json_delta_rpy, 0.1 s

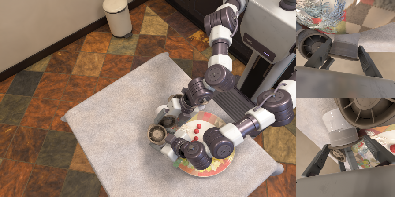R 694 41 925, 48 -17 -86, -74 45 -50, 104. L 762 62 901, 19 -74 -64, 97 24 1, 75. Camera 898 319 1771, -21 -44 -87, -81 58 -9

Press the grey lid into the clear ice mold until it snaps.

{"left": {"grip": 0.68}}
